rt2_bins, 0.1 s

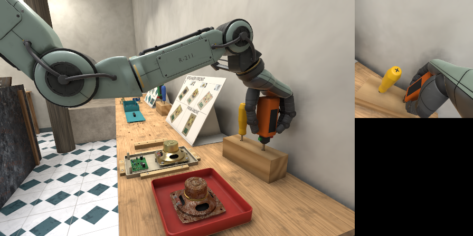R 767 195 142, 2 2 -100, 96 26 2, 40, tips 16 25 148, 27 82 150, 6 86 151, -16 76 146. Base. Camera 514 -307 310, 1 97 -26, 100 -2 -4

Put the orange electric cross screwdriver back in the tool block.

0 128 129 128 128 128 128 169 128 128 128 128 129 128 128 128 128 128 129 128 128 128 128
